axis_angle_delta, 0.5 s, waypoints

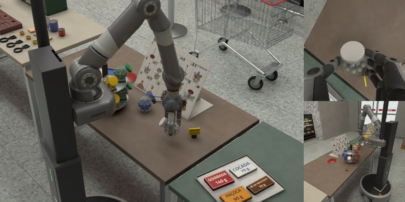R 447 -81 99, -8 -11 -99, 58 80 -13, 73, tips 0 -49 175, 30 35 178, 0 47 178, -30 35 178. Base. Camera -460 -1587 1493, 38 72 -58, 88 -47 -1

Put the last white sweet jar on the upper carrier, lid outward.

position: -5.1 13.6 12.2; rotation: 0.06 0.23 -0.97 5.9; gripper: 5.8; thumb: 0.0 2.5 -0.5; index: 0.0 -1.4 -0.3; middle: 0.0 -1.4 -0.2; ring: 0.0 -1.4 -0.3
base: 0.0 0.0 0.0
